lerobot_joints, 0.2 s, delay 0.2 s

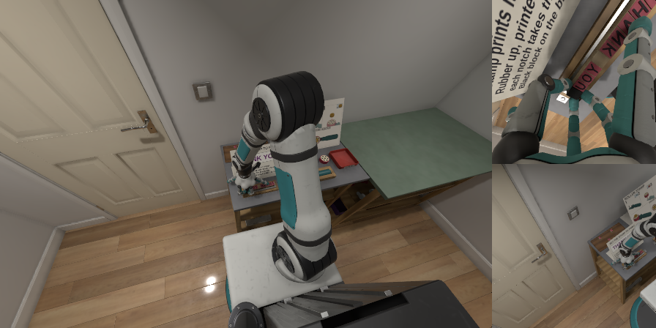R joints -13 26 132 -11 24 -137, 425 66 37, -1 -8 -100, -94 33 -2, 22, tips 0 -18 146, 106 -34 135, 11 16 147, -11 15 146, -106 -34 135. Torso joints 640. Base. Camera 14 170 818, 59 -14 -80, -23 -97 0
{"j1.pos": -13.2, "j2.pos": 25.7, "j3.pos": 132.3, "j4.pos": -11.1, "j5.pos": 23.8, "j6.pos": -137.2, "grip.pos": 14, "thumb_x.pos": 0.0, "thumb_y.pos": -18.5, "thumb_z.pos": 146.2, "index_x.pos": 106.2, "index_y.pos": -34.3, "index_z.pos": 135.3, "middle_x.pos": 11.4, "middle_y.pos": 15.5, "middle_z.pos": 146.6, "ring_x.pos": -11.1, "ring_y.pos": 15.0, "ring_z.pos": 146.2, "little_x.pos": -106.0, "little_y.pos": -34.0, "little_z.pos": 135.2, "t1.pos": 640.2, "forward.pos": 0.0, "left.pos": 0.0, "turn_left.pos": 0.0}

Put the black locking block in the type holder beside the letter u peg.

{"j1.pos": -13.2, "j2.pos": 26.2, "j3.pos": 132.0, "j4.pos": -10.8, "j5.pos": 23.9, "j6.pos": -137.4, "grip.pos": 16, "thumb_x.pos": 0.0, "thumb_y.pos": -19.2, "thumb_z.pos": 146.0, "index_x.pos": 104.9, "index_y.pos": -34.3, "index_z.pos": 136.0, "middle_x.pos": 12.4, "middle_y.pos": 16.8, "middle_z.pos": 146.2, "ring_x.pos": -12.3, "ring_y.pos": 16.3, "ring_z.pos": 146.1, "little_x.pos": -105.9, "little_y.pos": -33.9, "little_z.pos": 135.3, "t1.pos": 640.2, "forward.pos": 0.0, "left.pos": 0.0, "turn_left.pos": 0.0}
